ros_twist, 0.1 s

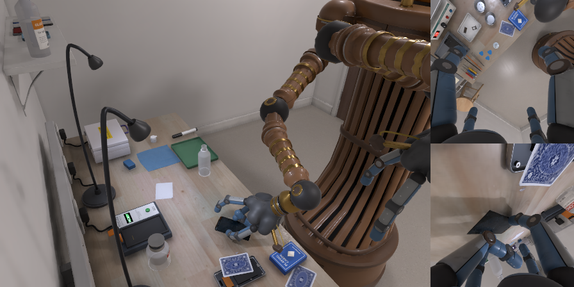R 784 118 771, 44 -54 -72, 46 -55 69, 21, tips 0 34 122, 32 0 181, 0 75 179, -34 0 182. L 623 501 1108, 0 0 -100, 0 -100 0, 195, tips 0 110 179, 110 0 179, 0 -110 179, -110 0 179. Camera 1175 676 1552, -41 -72 -56, -87 49 1

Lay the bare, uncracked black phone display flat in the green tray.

right_twist: {linear: {x: -0.017, y: -0.011, z: 0.079}, angular: {x: -0.03, y: -0.01, z: 0.06}}
right_gripper: {position: 0.021}
right_thumb: {thumb_x: 0.000, thumb_y: 0.000, thumb_z: 0.000}
right_index: {index_x: 0.000, index_y: 0.000, index_z: 0.000}
right_middle: {middle_x: 0.000, middle_y: 0.000, middle_z: 0.000}
right_ring: {ring_x: 0.000, ring_y: 0.000, ring_z: 0.000}
left_twist: {linear: {x: 0.000, y: 0.000, z: 0.000}, angular: {x: 0.00, y: 0.00, z: 0.00}}
left_gripper: {position: 0.195}
left_thumb: {thumb_x: 0.000, thumb_y: 0.000, thumb_z: 0.000}
left_index: {index_x: 0.000, index_y: 0.000, index_z: 0.000}
left_middle: {middle_x: 0.000, middle_y: 0.000, middle_z: 0.000}
left_ring: {ring_x: 0.000, ring_y: 0.000, ring_z: 0.000}
